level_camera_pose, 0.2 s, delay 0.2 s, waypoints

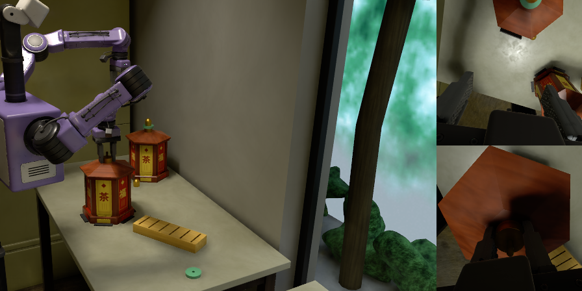R -389 652 1683, 0 100 1, 87 -1 49, 37. L -404 448 2025, 0 100 0, 66 0 -75, 94. Base. Camera 885, 2 32 95, 100 -5 0
R403663671500600501587499549037 L399612756500600500566500425094 B500500500

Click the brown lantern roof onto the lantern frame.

R403662671500600500587500549060 B500500499
